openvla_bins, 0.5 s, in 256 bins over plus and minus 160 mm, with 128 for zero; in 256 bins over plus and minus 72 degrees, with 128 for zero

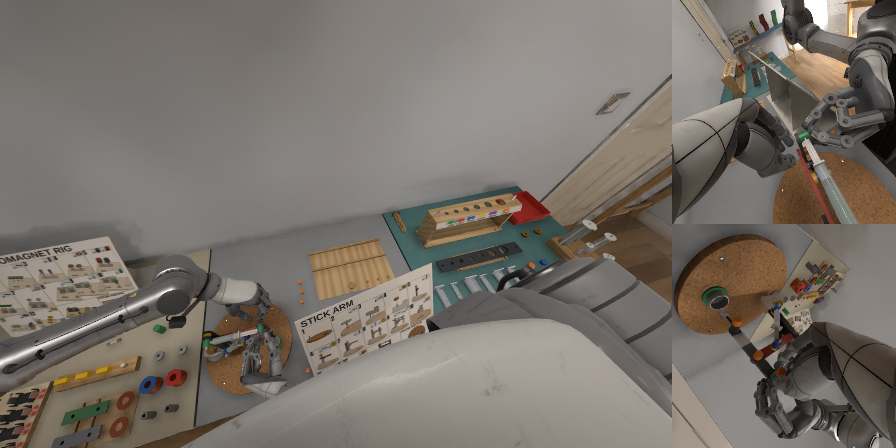R -195 297 589, -25 -76 59, -90 41 16, 3, tips 17 40 133, 27 65 136, 5 54 131, -11 47 60. L -224 255 617, 6 76 65, -97 20 -15, 11, tips 16 -37 134, 25 -65 136, 7 -64 135, -11 -65 131. Base. Head -24 52. Camera 856, 0 -61 -79

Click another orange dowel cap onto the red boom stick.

128 128 128 128 128 128 66 127 120 129 127 134 128 130 141 132 128 126 136 128 128 128 128 128 128 28 128 128 128 128 128 128 128 128 128 128 128 128 128 128 128 128 128
